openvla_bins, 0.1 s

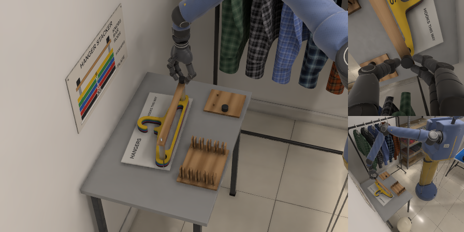R 39 -173 2376, 4 71 70, -73 -46 51, 28, tips 0 -25 176, 15 27 178, -15 23 178. Base. Camera 2504, -3 -71 -71

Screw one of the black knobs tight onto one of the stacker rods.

129 128 128 127 98 98 62 128 128 128 128 128 128 128 129 128 128 128 128
